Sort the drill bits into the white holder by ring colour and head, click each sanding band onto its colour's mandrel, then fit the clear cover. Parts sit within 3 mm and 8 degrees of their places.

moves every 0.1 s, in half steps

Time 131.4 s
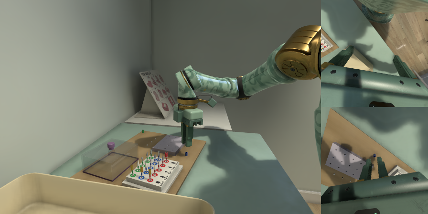C514 R526568401500600501539500408017e585525439 L570504293501600500540500408110e582450222

hold
R502514500
R502532500
R500542500e512534484
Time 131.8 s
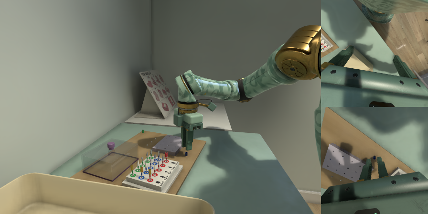C514 R526571401500600501539500408017e586527438 L570504293501600500540500408110e582450222

R500538500e510534482
R500528500498500500500
R502518500
R502508500
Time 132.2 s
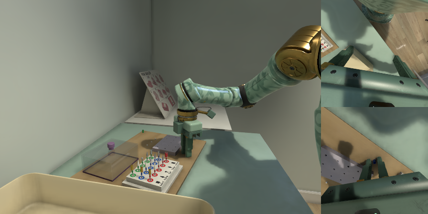C514 R526578401501600500539499408017e588532436 L570504293501600500540500408110e582450222

R500502500
hold
hold
R502498500500500500483
hold
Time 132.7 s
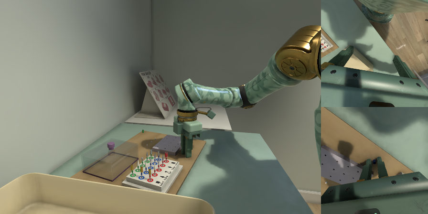C514 R526578401500600500539499408007e588532436 L570504293501600500540500408110e582450222

hold
hold
R500498500
R500482500
R500460500
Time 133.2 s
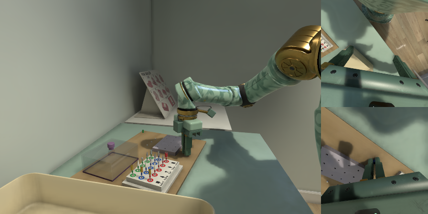C514 R526575401500600500539500408007e588531436 L570504293501600500540500408110e582450222

R493438495
R486424488
R463430471e428436517
R439448452
